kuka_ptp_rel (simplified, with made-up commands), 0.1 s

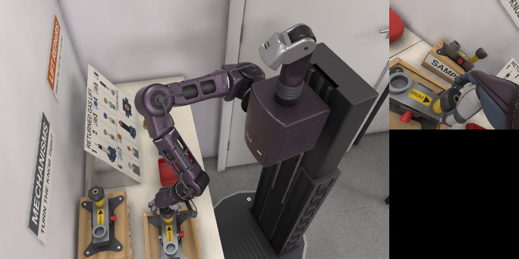R joints 105 1 -134 117 61 -76 152, 422 -3 129, -1 -1 -100, 89 -45 0, 59, tips 12 3 105, 20 75 106, 5 75 105, -8 34 55, -18 33 50. Torso joints 683. Base. Camera 541 494 1190, -25 -57 -78, -91 42 -1

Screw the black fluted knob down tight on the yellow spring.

PTP_REL {A1 -1.75, A2 4.57, A3 0.90, A4 1.97, A5 -7.48, A6 1.70, A7 -9.24}
GRIP(58.4)
